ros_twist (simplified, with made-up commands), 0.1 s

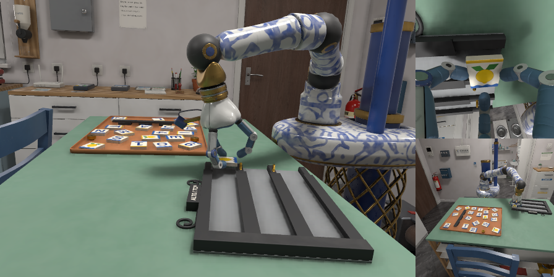R 448 376 31, -29 -4 -96, -60 -77 21, 44, tips 0 -33 134, 27 16 134, -22 12 130. Base. Camera 593 1081 259, -12 -96 -24, -99 12 4

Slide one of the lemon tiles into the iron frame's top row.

twist: {linear: {x: -0.001, y: 0.000, z: -0.051}, angular: {x: -0.04, y: 0.01, z: 0.00}}
gripper: {position: 0.029}
thumb: {thumb_x: 0.000, thumb_y: 0.000, thumb_z: 0.000}
index: {index_x: 0.000, index_y: 0.000, index_z: 0.000}
middle: {middle_x: 0.000, middle_y: 0.000, middle_z: 0.000}
cmd_vel: {linear: {x: 0.000, y: 0.000}, angular: {z: 0.00}}
